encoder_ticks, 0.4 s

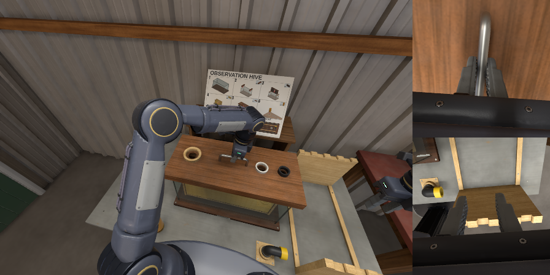R joints 31 6 2 96 -19 69 -23, 361 -450 401, 0 0 -100, -1 -100 0, 36. L joints -23 48 15 78 -36 76 140, 492 1 343, 1 15 -99, 100 -1 0, 12. Torso joints 574. Base. Camera 53 17 891, 69 17 -71, 23 -97 0
2401,2115,2076,3138,1832,2838,1790,36,1791,2595,2224,2933,1639,2916,3638,12,574,0,0,2048

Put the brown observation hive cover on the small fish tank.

2400,2116,2076,3137,1832,2838,1791,36,1793,2606,2221,2934,1640,2908,3638,44,574,0,0,2048
